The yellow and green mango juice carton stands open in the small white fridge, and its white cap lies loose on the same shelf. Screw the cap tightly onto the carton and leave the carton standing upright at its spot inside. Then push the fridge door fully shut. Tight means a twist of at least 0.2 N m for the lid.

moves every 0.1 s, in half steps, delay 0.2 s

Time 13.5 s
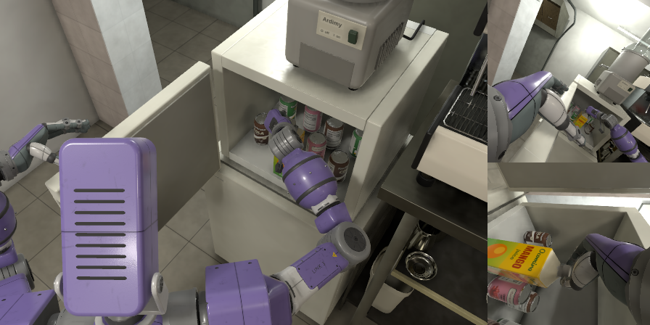C550 R527728475556555562427497568017t514525624i515569625m506545563r490543556e550716365 L405669403593535510505516401096t515512623i521394624m504394625r487393622e356729354

Rm500498507r500499505
Rt501498500m500499507r500499505
Rm500500505r500499505
R495496495m500501504r500499504
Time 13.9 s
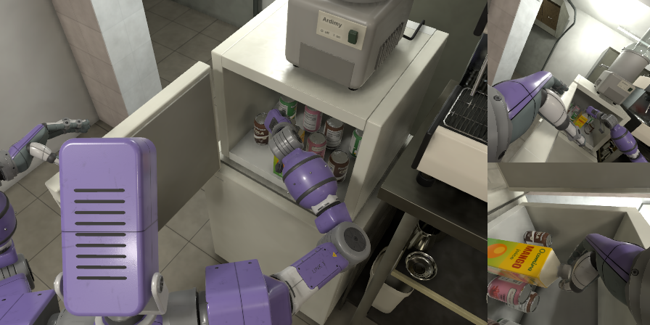C550 R527728475556555562427496568025t514519624i515574625m506543568r490542560e550716365 L405669403593535510505516401096t515512623i521394624m504394625r487393622e356729354

R491492488r500499503
R488488484
R488488484498500500500
R490492492
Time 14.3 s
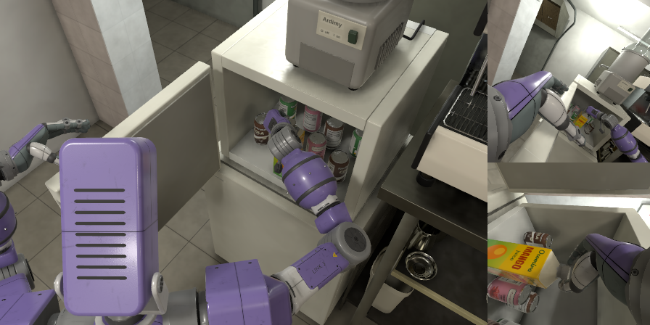C550 R526727474556555562427496568026t515518624i515575625m506544574r490540565e550716364 L405669403593535510505516401096t515512623i521394624m504394625r487393622e356729354

hold
hold
R500500500
Ri500501500
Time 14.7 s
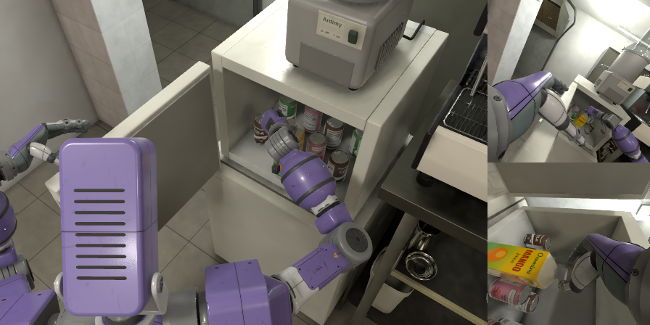C550 R525725472555556562427497568026t515518624i515575625m506544574r490540566e551715364 L405669403593535510505516401096t515512623i521394624m504394625r487393622e356729354

Rt500496501i500506501m500500505r500500502
Rt500486501i501512501m499504522r500499516
Rt500477500i504521500m498526543r498514542
Rt500475498i505521499m498549543r497544552
Rt500482498i505518498m499557526r497559537
Rm500533507r499551513
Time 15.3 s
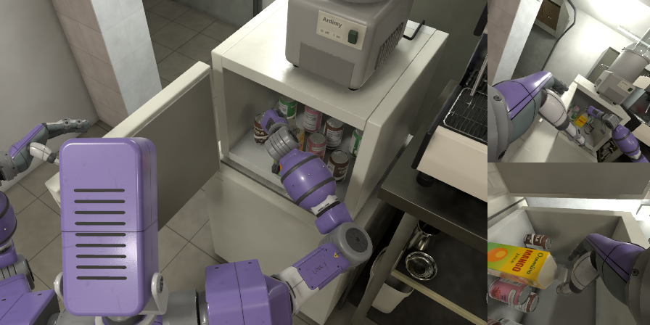C550 R525725472555556562427497568048t515505625i516588626m505549599r490539586e551715364 L405669403593535510505516401096t515512623i521394624m504394625r487393622e356729354

Ri501504499m500518500r501524500
Rr501512498
hold
hold
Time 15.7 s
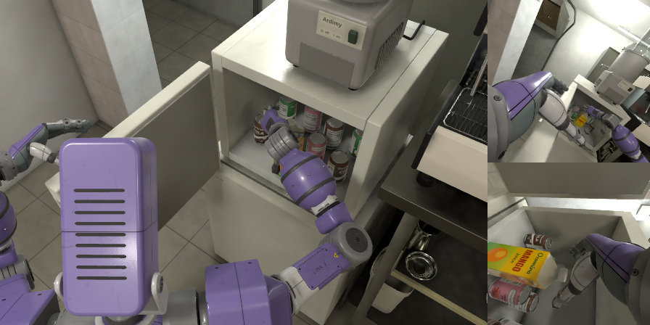C550 R525725472555556562427497568096t515488623i521606624m504602625r487601623e551715364 L405669403593535510505516401096t515512623i521394624m504394625r487393622e356729354

hold
R500508498505498495500
R497518495512498489500
R494530491517496484500
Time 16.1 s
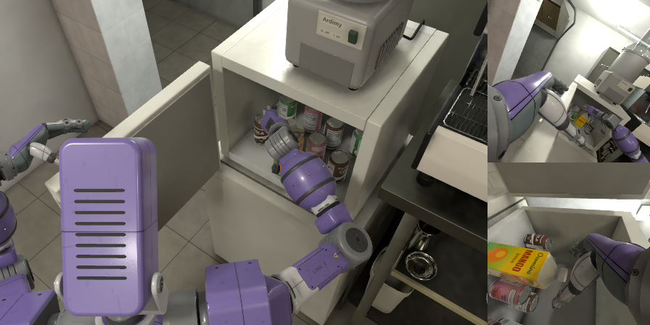C550 R525725472555556562427497568096t515488623i521606624m504606625r488607622e551715364 L405669403593535510505516401096t515512623i521394624m504394625r487393622e356729354

R493538487522494479500
R493542487525492476500
R493544489526492478500
R497548495526492478500
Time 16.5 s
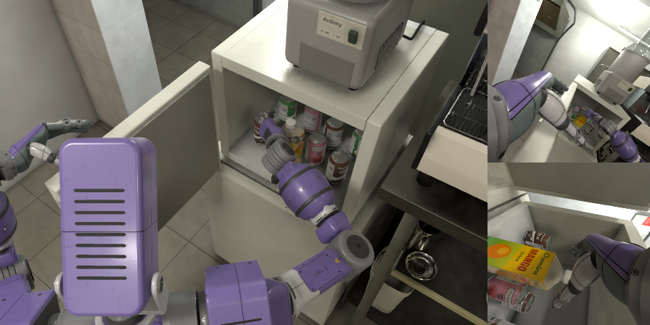C550 R524730471559542569425497566096t515488623i521606624m504606625r488607622e552719360 L405669403593535510505516401096t515512623i521394624m504394625r487393622e356729354

R503550503525492476500
R514552517522494479500
R523550530519496483500
R526544533513496487500
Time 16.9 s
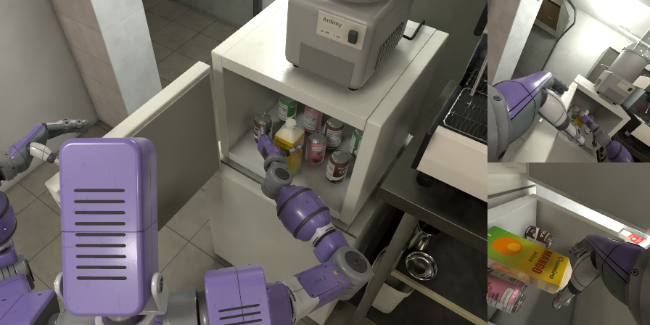C550 R523739470559520578421498561096t515488623i521606624m504606625r488607622e551728354 L405669403593535510505516401096t515512623i521394624m504394625r487393622e356729354

R523536528510498490500
R517524521506498492500
R512522516505498495500
hold
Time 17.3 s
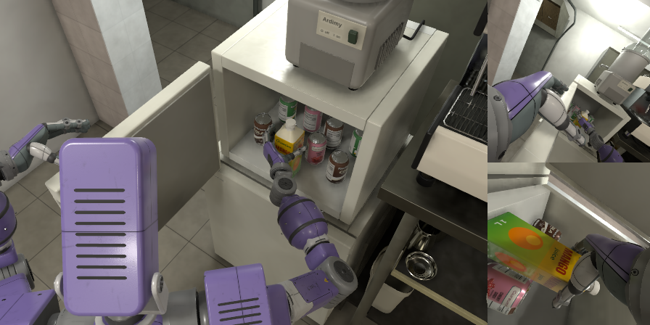C550 R528747476558506581419499559096t515488623i521606624m504606625r488607622e544738353 L405669403593535510505516401096t515512623i521394624m504394625r487393622e356729354

hold
R500498500
hold
Rt500508502i500497501m500497500r500497500 L500498500t500498501i500502501m500503500r500503500
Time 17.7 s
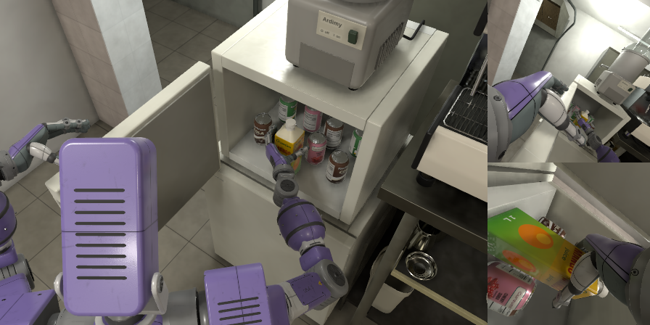C550 R529750478558502582418500558096t515488623i521606624m504606625r488607622e540741354 L405669403593535510505516401096t515512623i521394624m504394625r487393622e356729354

Rt500511502i500495501m500495500r500495500 L504492501499500504500t500492501i500508501m500508500r500509500
Ri500496501m500495500 L511482504498502511500t500489501i500511501m500512500r500512500
Rt500505500i500494500m500495500r500495500 L520468506500504516500t500488500i500513500m500512500r500512500
Rt500503500i500494500m500495500r500495500 L524458507499504521500t500488500i500511500m500512500r500512500
Rt500503500m500495500r500495500 L527454508499502523500t500487500i500511500m500512500r500512500
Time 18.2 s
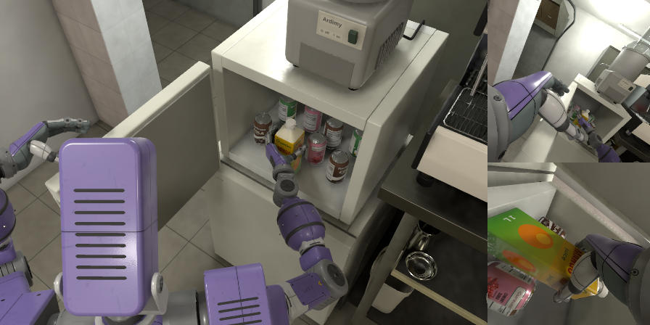C550 R529750478558502582418500558089t515497625i521601625m504602625r488602622e540741354 L406667403592538510504516401087t515504624i521403626m504402625r487402622e355726355

Rt500504500i500495500m500495500r500495500 L528454508499502523500t500497500i500505500m500508500r500507500
Rt500504500i500495500m500495500r500495500 L531456509499502523500t500489500i500505500m500502500r500505500
Rt500504500i500495500m500495500r500495500 L531458509499502523500t500498500i500502500m500502500r500502500
Rt500504500i500495500m500495500r499495500 L531460511499500523500t500496500i500504500m500504500r500504500e509418521
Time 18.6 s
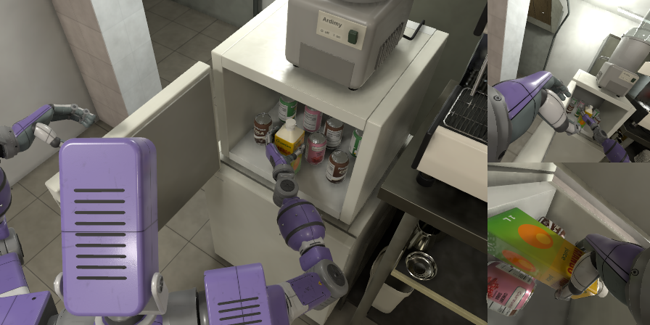C550 R529750478558502582418500558079t515501625i521594625m504596625r488596622e540741354 L411659405585552507499515401060t515491624i521416625m504416625r488416622e354711363

Rt500504500i500495500m500495500r499495500 L532460513500500525500t500491499i500507499m500505499e503416512
Rt500504500i500495500m500495500r500495500 L532462513501498524500t501476496i500514498m500508499r500502500e511416512
Rt500504500i500495500m500495500r500495500 L534466515501498524500t500498500i500502500m500501500e522426513
Rt500498500i500495500m500495500r500495500 L537468516501498522500t500508501i500495501e523426509
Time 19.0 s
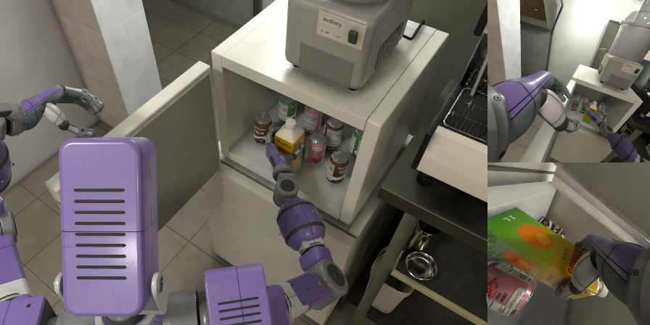C550 R529750478558502582418500558068t515506625i521588625m504589625r487589622e540741354 L417651407575565505496513401050t515485624i521421625m504420625r488420622e356694367

Rt500498500i500499500m500495500r500495500 L537472516501498522500i500493501e519424502
R500500500m500495500r500495500 L537476516501498522500e525432502
Ri500501500m500495500r500501500 L539478518501498524500
Rt500511500i500494500m500498500r500499500 L544484521501500522500
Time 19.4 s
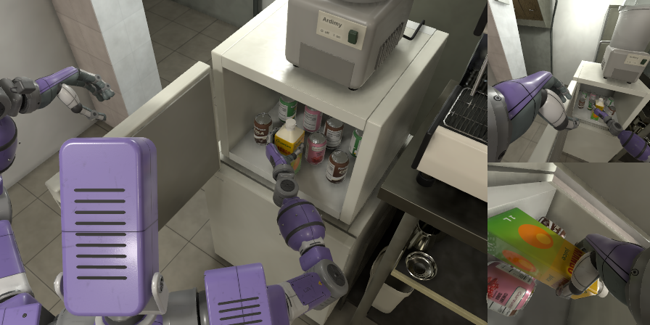C550 R529750478558502582418500558063t515506625i521583625m504584625r487584622e540741354 L424645411563577506495512401047t515483624i521422625m504421625r488420622e360678369

Rt501522498i500488499m500496499r500497500e500502500 L551488523501500524500e544444502
Rt502530496i500483498m500493498 L555498524501500522500e541444499
Rm500491498r500495499 L557502526499500523500e549446499
Rt502529495i499481497m500488497 L561510525499500521500e549456499
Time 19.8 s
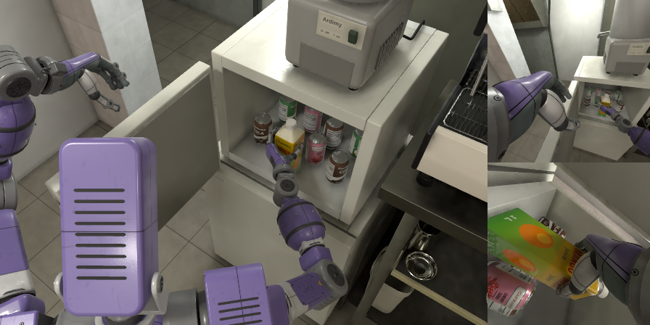C550 R529750478558502582418500558059t515508624i521582625m504582626r487583622e540741354 L432642415549587506493511401049t515485624i521421625m504421625r488420622e368666370

R500498500m500488498r501495499 L563520524499500521500e546456496
R497482497 L561526523498500519500e544462494
R491468490500502500500 L559532523496502517500e549476499
R470466470502504500500e524482490 L558536519497502515500
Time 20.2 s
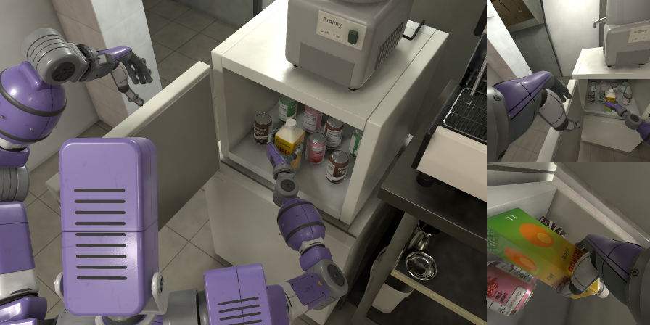C550 R529750478558502582418500558056t515510624i520581625m504581625r487582621e540741354 L443644420535594505491509401049t515485624i521421625m504421625r488420622e378656370

R447478449500506500500t497529495m501490498r500496500e518496479 L554538518499502515500
R433488433500506500500e506512474 L551542517499502513500
R431484434500508500500e499518476 L551542517498502511500
R434476435502508500500e494516483 L551546517498502511500
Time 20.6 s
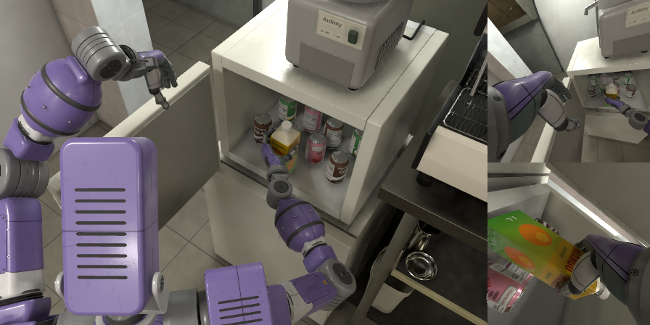C550 R524745472560503580420500560055t518510624i521581625m504580625r488580621e544738351 L455652425523597502489505401049t515485624i521421625m504421625r488420622e389653371

R434468437500508500500 L549548515498502511500e539498499
R437452441500508500500t496529495 L549548515500502510500e536488494
R440442446500508500500 L546546514500502510500e537484490
R444436451502506500500 L548548513500502510500e543490490
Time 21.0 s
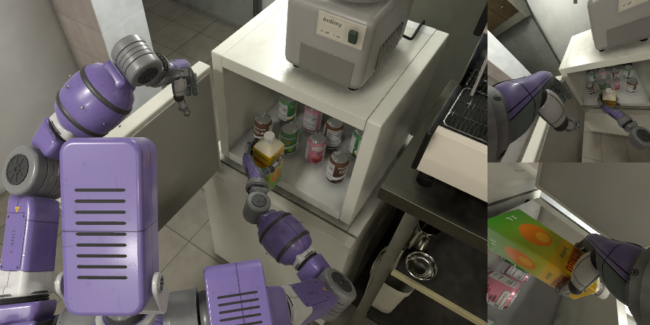C550 R511742459564503577423500564055t518510624i521581625m504580625r488580621e544742348 L465661429515599500487502401049t515485624i521421625m504421625r488420622e399654372

R444432453502506500500 L549550515500502510500e547494489
R446432455502506500500t496529494i500482497 L549550515500502508500e551494488
R446434455500506500500 L546546514502502508500e553500490
R454442459500506500500 L540540511502502508500
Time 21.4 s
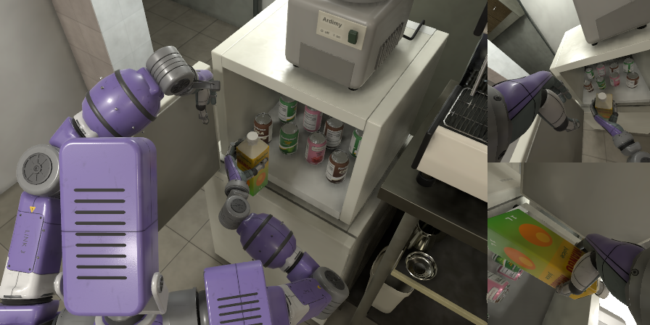C550 R499730448567502574426500568055t517510624i521581625m504580625r488581621e540744350 L475671432508600499485501401049t515485624i521421625m504421625r488420622e408651370

R459452464500506500500 L535536508502500508500
R471462474 L526526506501500506500
R479474482500502500500 L520518506501500504500
R490484490 L509510502
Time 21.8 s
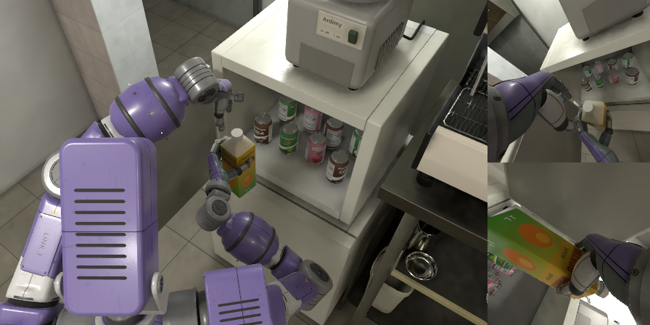C550 R490718439571502571429500571055t516510624i521580625m505580625r488581621e531746356 L483680435502600500484500401049t515485624i521421625m504421625r488420622e418653369

hold
hold
hold
hold
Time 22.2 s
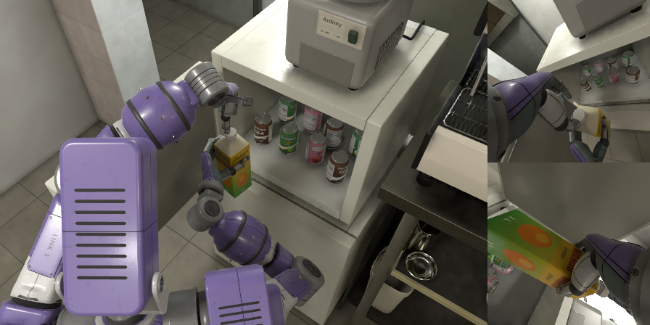C550 R487715437571502570430500571055t515510624i521580625m505580625r488581621e527747359 L485682435500600500484500401049t515485624i521421625m504421625r488420622e422654368

L500508498t500497500i500501500r500503500
R498498499499500502500 L499520496t500492499i500503500m500501500
R497498497497500503500 L499536494t500498500i500502500m500502500r500502500
R497498497495500503500 L499542494t500497500i500502500m500501500r500501500
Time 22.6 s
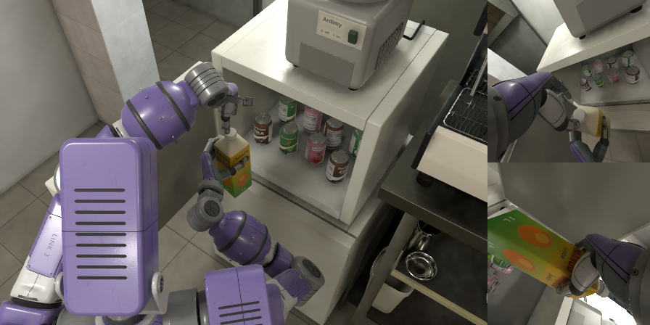C550 R487715437571502570430500571055t515510624i521580625m505580625r488581621e528747358 L485683435500600500484500401049t515485624i521421625m504421625r488421622e421655369

R499498496 L499538496t500503500m500502500
R499496496496500501500 L500530498t500502500
L500514498
hold
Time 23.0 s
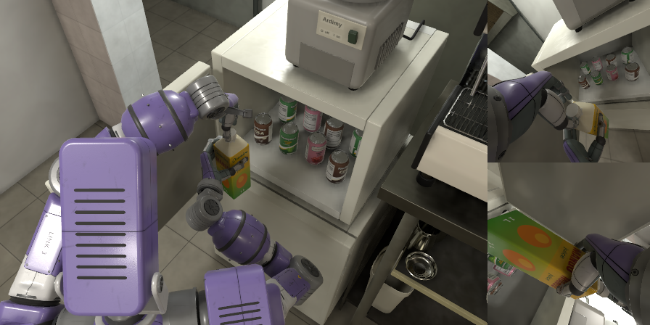C550 R487715436571506570430501571055t516510624i521580625m505580625r488581621e527747359 L485691434500600500484500401043t515481624i521424625m504423625r488423622e418657371

L500500498
hold
L500500500t500498500i500503500m500502500r500503500
Lt500495500i500505500m500505500r500505500
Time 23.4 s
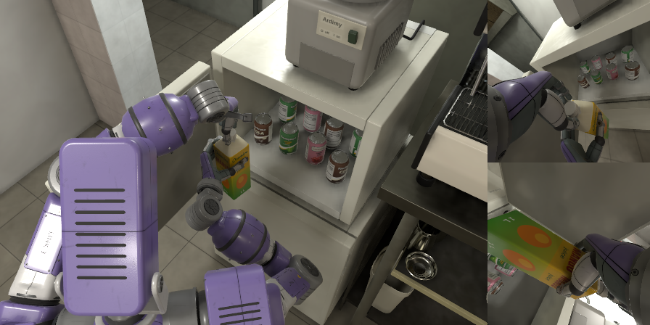C550 R487715436571506570430502571055t515510624i521580625m505580625r488581621e526747359 L485692434500600500484500401044t515482624i521424625m504424625r488423622e417658372

Li500505500r500505500
Lt500496500i500505500m500505500r500505500
Lt500497500i500505500m500504500r500505500
Lt500497500i500505500m500504500r500505500
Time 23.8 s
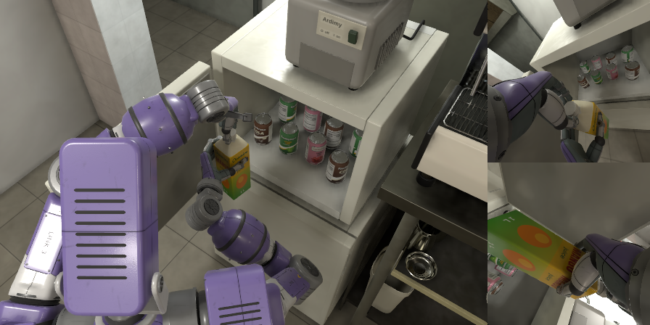C550 R487715436571506570430502571055t515510624i521580625m505580625r488581621e526747359 L485693434500600500484500401036t515479624i521428625m504428625r488428622e417658372

Lt500496500i500505500m500504500r500505500
Lt500496500i500503500m500504500r500505500
Lt500501500i500500499m500504500r500505500
Lm500504500r500505500
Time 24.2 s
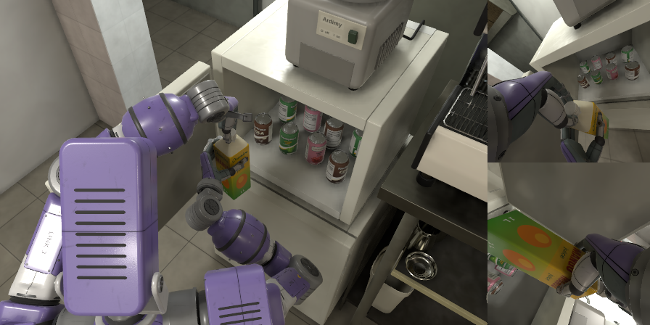C550 R487715436571506570430502571055t516510624i521580625m505580625r488581621e526747359 L485693434500600500484500401028t515476624i521433626m504433625r488434622e417658372

Lm500505500r500505500
Lt500493499i500503500m500500499r500501500
Lt501484497i500507499m500502499
hold
